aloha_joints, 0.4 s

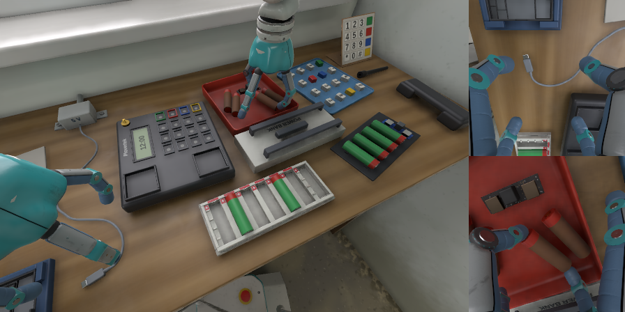R joints 62 22 -70 62 67 -78 -170, 515 -123 27, -1 -2 -100, -76 -65 2, 60, tips 0 -35 123, 79 0 121, 0 38 123, -82 0 119. L joints 43 44 -75 136 -129 96 159, 233 164 74, 0 1 -100, 46 89 1, 91, tips 0 52 123, 52 0 123, 0 -52 123, -52 0 123. Torso joints 507. Base. Head -7 53. Camera 150 -9 311, 59 -7 -80, -12 -99 0
[0.750, 0.759, -1.311, 2.370, -2.260, 1.671, 2.769, 0.72, 0.000, 0.052, 0.123, 0.052, 0.000, 0.123, 0.000, -0.052, 0.123, -0.052, 0.000, 0.123, 1.078, 0.377, -1.220, 1.075, 1.171, -1.362, -2.965, 0.47, 0.000, -0.035, 0.123, 0.079, 0.000, 0.121, 0.000, 0.038, 0.123, -0.082, 0.000, 0.119, 0.507, 0.000, 0.000, 0.000, -0.119, 0.931]

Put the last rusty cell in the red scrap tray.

[0.750, 0.759, -1.311, 2.371, -2.260, 1.672, 2.769, 0.72, 0.000, 0.053, 0.123, 0.052, 0.000, 0.123, 0.000, -0.053, 0.123, -0.052, 0.000, 0.123, 1.076, 0.373, -1.221, 1.070, 1.169, -1.358, -2.967, 0.50, 0.000, -0.037, 0.123, 0.080, 0.000, 0.121, 0.000, 0.041, 0.123, -0.083, 0.000, 0.119, 0.507, 0.000, 0.000, 0.000, -0.119, 0.930]
